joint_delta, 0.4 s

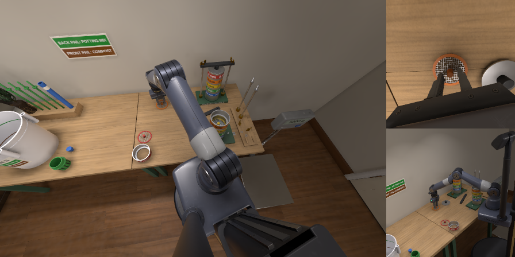R joints -9 72 46 0 62 10, 670 101 828, -1 0 -100, -1 -100 0, 33. Torso joints 547. Base. Head -23 61. Camera 3 129 1555, 45 -19 -87, -38 -92 0

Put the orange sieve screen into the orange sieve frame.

R501508497504492497475
